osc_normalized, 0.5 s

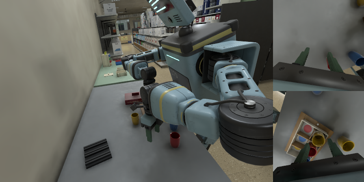R 276 -16 99, 0 0 -100, 71 70 1, 58. L 330 252 109, 1 0 -100, -71 -70 -1, 58. Base. Camera 434 695 546, -10 -90 -43, -98 16 -10

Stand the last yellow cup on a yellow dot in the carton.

[0.001, -0.004, 0.157, 0.000, 0.000, 0.000, -0.05, 0.000, 0.000, 0.000, 0.000, 0.000, 0.000, -0.05, 0.000, 0.000, 0.000]
